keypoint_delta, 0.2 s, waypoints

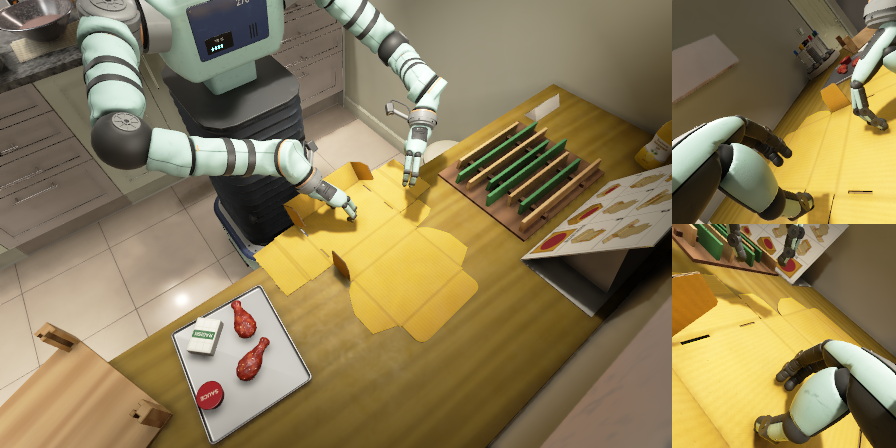R -6 684 519, 18 97 17, 82 -5 -57, 40, tips 13 13 104, 18 66 105, 3 66 105. L 146 609 555, -13 91 -39, 11 40 91, 40, tips 13 -13 104, 18 -66 105, 3 -66 105. Base. Camera 1445, -2 82 57, 100 3 0

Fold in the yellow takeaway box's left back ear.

R491508511512507481519493478t496501500i500500500m500506502 L538515507513491461497482480t500500500i500499500m500500501 B500500500
